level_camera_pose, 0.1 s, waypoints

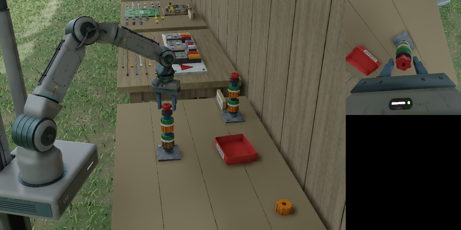R -45 772 1576, 1 100 0, -94 0 34, 54. Base. Camera 1006, -1 46 89, 100 3 0
R489693644501600500406500534054 B500500500

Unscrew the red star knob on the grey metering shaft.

R489693644501600500406500533000 B500500499
